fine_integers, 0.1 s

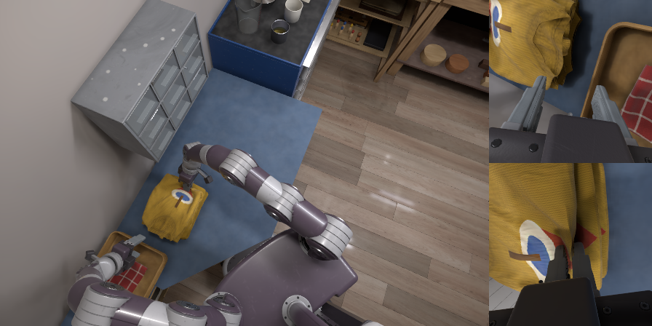R 524 70 840, -15 41 -90, 47 -77 -43, 10. L 414 334 921, 21 -42 -88, -44 77 -47, 60. Base. Camera 156 39 1957, 27 -19 -94, -58 -81 0
52436,6951,84033,-25980,-6948,531,1044,41373,33383,92117,-7531,28613,-7232,5988,0,0,0

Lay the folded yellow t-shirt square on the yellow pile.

52356,7052,83970,-25744,-6874,637,875,41361,33408,92112,-7530,28612,-7237,5988,3,20,0
